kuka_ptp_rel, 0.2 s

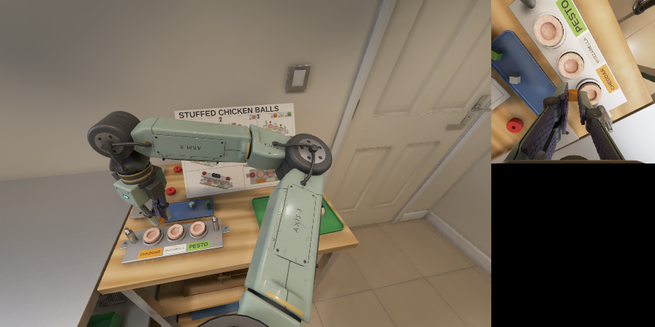R joints 37 104 -70 121 -67 100 31, 567 168 78, 0 0 -100, -84 55 0, 14. Torso joints 591. Base. Camera 242 -14 475, 79 -13 -60, -17 -99 0

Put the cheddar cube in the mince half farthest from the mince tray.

PTP_REL {A1 -2.26, A2 0.86, A3 -0.66, A4 0.55, A5 0.26, A6 -1.51, A7 -13.59}
GRIP(12.1)
